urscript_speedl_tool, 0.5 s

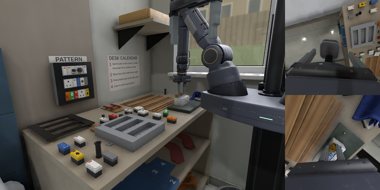R 264 222 1068, 0 100 0, 100 0 5, 22. L 125 -54 419, 0 100 0, -54 0 84, 110. Base. Camera 1093, -1 21 98, 100 3 0

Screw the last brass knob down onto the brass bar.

speedl(in_tool([0.000, 0.000, 0.000, 0.01, 0.00, 1.93]), a=5) # right
rq_move(221) # right
speedl(in_tool([-0.001, 0.000, 0.000, 0.00, 0.00, 0.00]), a=5) # left
rq_move(0) # left
set_base([0.000, 0.000, 0.000])
